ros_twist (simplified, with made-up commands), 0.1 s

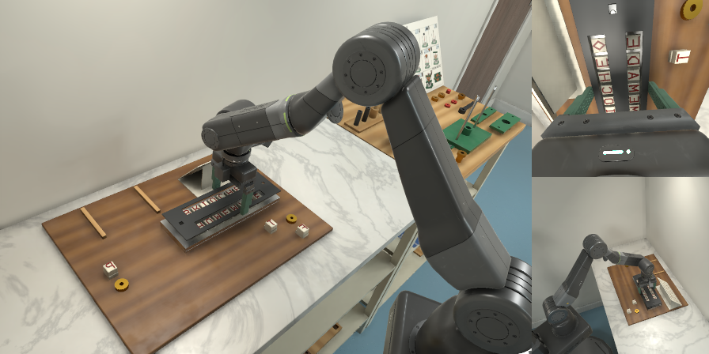R 611 -201 882, 0 0 -100, -89 45 0, 99. Base. Camera 353 530 1588, 18 -76 -63, -93 -34 14

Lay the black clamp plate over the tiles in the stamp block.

twist: {linear: {x: 0.011, y: 0.006, z: -0.003}, angular: {x: 0.00, y: 0.00, z: 0.00}}
gripper: {position: 0.090}
cmd_vel: {linear: {x: 0.000, y: 0.000}, angular: {z: 0.00}}
